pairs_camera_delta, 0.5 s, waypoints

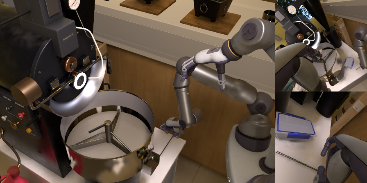R 195 257 1594, 0 76 65, -78 -41 48, 8, tips 17 30 113, 25 72 114, 6 36 98, -11 31 88. L 226 -39 917, -1 76 65, 84 36 -41, 106, tips 17 12 136, 28 -115 137, 6 -116 138, -18 -116 134. Camera 1293, 1 -76 -65

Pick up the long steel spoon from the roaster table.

R: position x=+1 y=+56 z=+55 grip=-1 thumb thumb_x=-1 thumb_y=+0 thumb_z=+0 index index_x=+0 index_y=+1 index_z=+1 middle middle_x=+0 middle_y=+0 middle_z=+0 ring ring_x=+0 ring_y=+0 ring_z=+0 | L: position x=+0 y=+0 z=+0
